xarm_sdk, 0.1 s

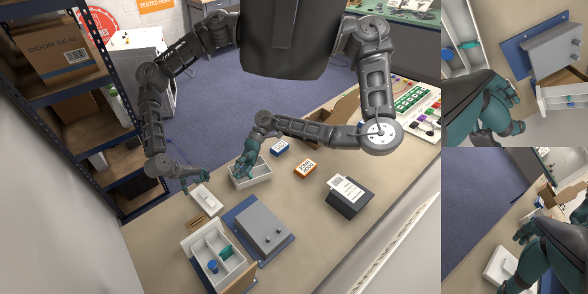R 460 -221 856, 12 23 -97, -89 46 0, 86, tips 15 -4 124, 24 97 125, 6 97 125, -10 40 66. L 423 -51 982, 94 -35 3, -4 -2 100, 32, tips 15 -23 125, 24 -70 125, 6 -70 125, -10 -40 66. Base. Camera 864 96 1602, -62 -29 -72, -37 93 -6
right.set_servo_cartesian([459.8, -220.9, 855.8, -180.0, 15.1, -117.5])
right.set_gripper_position(764)
right.move_thumb(14.8, -4.0, 124.1)
right.move_index(23.7, 97.3, 125.5)
right.move_middle(6.0, 97.3, 125.2)
right.move_ring(-9.9, 40.4, 66.0)
left.set_servo_cartesian([423.1, -51.2, 981.8, 88.4, -1.9, 69.6])
left.set_gripper_position(285)
left.move_thumb(15.0, -22.9, 124.5)
left.move_index(23.6, -70.1, 125.2)
left.move_middle(6.4, -70.2, 125.0)
left.move_ring(-10.0, -40.2, 66.4)
base.move(0.0, 0.0, 0.0)

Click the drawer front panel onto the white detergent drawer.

right.set_servo_cartesian([460.7, -219.4, 849.3, -180.0, 15.1, -117.5])
right.set_gripper_position(763)
right.move_thumb(14.9, -3.2, 124.1)
right.move_index(23.6, 97.3, 125.5)
right.move_middle(5.9, 96.9, 125.1)
right.move_ring(-10.0, 41.1, 65.2)
left.set_servo_cartesian([423.2, -51.1, 981.9, 88.4, -1.9, 69.6])
left.set_gripper_position(283)
left.move_thumb(15.1, -23.7, 124.0)
left.move_middle(6.3, -70.2, 125.0)
left.move_ring(-10.0, -40.2, 66.5)
base.move(0.0, 0.1, 0.0)
